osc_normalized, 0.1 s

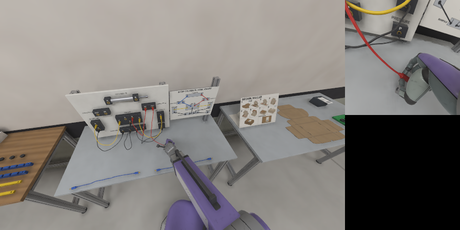R 538 364 20, 2 34 -94, 100 -4 0, 0, tips 18 36 104, 19 58 104, 7 32 70, -8 29 64, -17 31 56. Base. Camera 36 190 920, 70 15 -70, 21 -98 0

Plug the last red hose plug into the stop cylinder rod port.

[-0.025, 0.005, 0.003, 0.001, 0.000, -0.112, 1.00, 0.000, 0.000, 0.000, 0.000, 0.000, 0.000, 0.000, 0.000, 0.000, 0.000, 0.000, 0.000, 0.000, 0.000, 0.000, 0.000, 0.000, 0.000]
